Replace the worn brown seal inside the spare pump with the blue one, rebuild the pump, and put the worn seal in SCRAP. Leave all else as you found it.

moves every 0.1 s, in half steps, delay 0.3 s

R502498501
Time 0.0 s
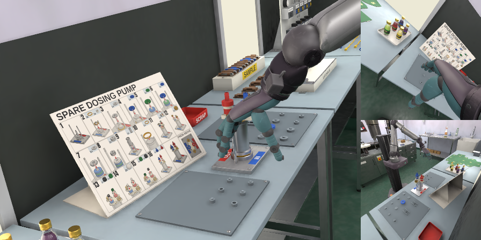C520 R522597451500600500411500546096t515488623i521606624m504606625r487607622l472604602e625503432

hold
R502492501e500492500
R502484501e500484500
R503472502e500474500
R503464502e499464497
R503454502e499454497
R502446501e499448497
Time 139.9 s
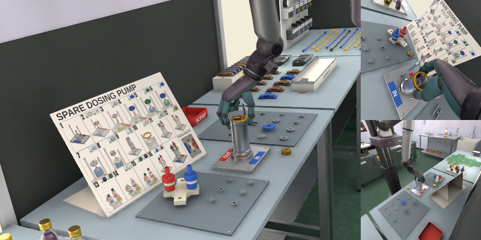C520 R528617553500600499400500491047t515515625i524577626m506577625r490540566l479539560e545481539

Rr500500497l501501498
Rr500500497l500500498
Rt502527493i499484497r500500497l500500498
hold
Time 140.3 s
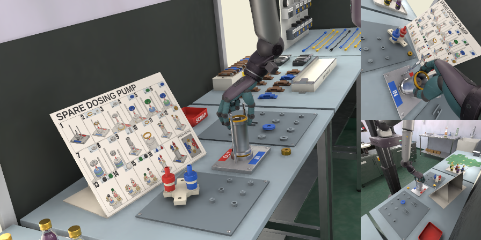C520 R529618553500600499400500492043t515518624i524576625m506576625r490540562l479540557e545482539

R502494501r500501497l500501498
R502484501e499488490
R502466501
R503446499t501527493r499501499l500501498
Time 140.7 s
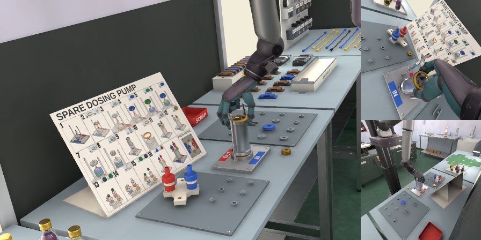C520 R529618553500600499400500492043t516518624i524576625m505576625r490540559l479540554e545481539

R503428499
R503416499
R502408501r500501499
R502406501
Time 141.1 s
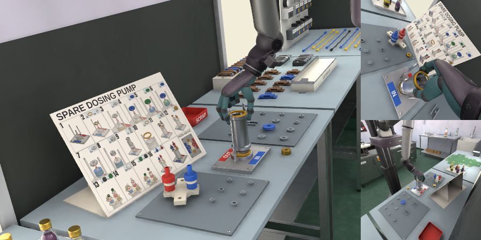C520 R528611553500600499400500492043t515518624i524576625m505576625r490541557l478542552e546475537

R491416509
R465436522
R447462546e512480502
R437484573
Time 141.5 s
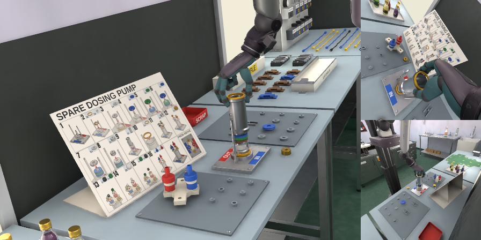C520 R528599553500600499400500492043t515518624i524575625m505576625r490542556l478542551e549465535

R447502601
R465516622
R481522635
R490526640
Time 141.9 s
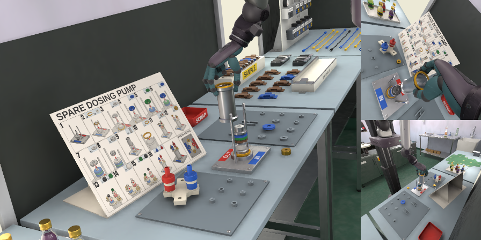C520 R520593561500600499400500491043t515518624i524575625m505576625r490542556l478542551e552459535

R493526642
R493528642
R493538638502500501500
R495556627
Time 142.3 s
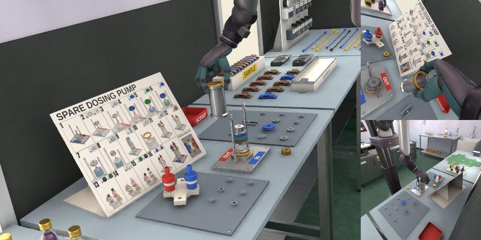C520 R516597582501600499400500491043t515518624i524575625m505576625r490542556l478542551e553467545

R499574602
R502586572
R503580540
R504566518
